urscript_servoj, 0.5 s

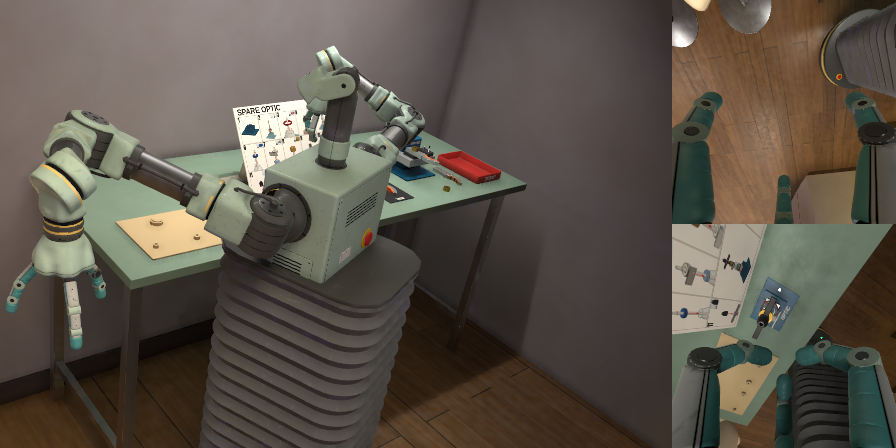R joints 122 88 -95 105 -147 154 -24, 325 -529 246, 0 0 -100, -93 38 0, 30, tips 0 -23 133, 20 11 133, -20 12 133. L joints 108 19 70 111 29 119 95, 187 578 258, 0 0 -100, 0 -100 0, 142, tips 0 82 147, 71 -41 147, -71 -41 147. Torso joints 383. Base. Camera -564 1287 987, 35 -82 -45, -87 -46 18
servoj([2.1224, 1.5398, -1.6588, 1.8362, -2.5667, 2.6958, -0.4269]) # right
rq_move(202) # right
set_thumb([0.000, -0.023, 0.133]) # right
set_index([0.020, 0.011, 0.133]) # right
set_middle([-0.020, 0.012, 0.133]) # right
servoj([1.8826, 0.3359, 1.2252, 1.9422, 0.5089, 2.0692, 1.6637]) # left
rq_move(0) # left
set_thumb([0.000, 0.082, 0.147]) # left
set_index([0.071, -0.041, 0.147]) # left
set_middle([-0.071, -0.041, 0.147]) # left
set_torso([0.383])
set_base([0.000, 0.000, 0.0000])

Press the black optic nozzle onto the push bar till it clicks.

halt
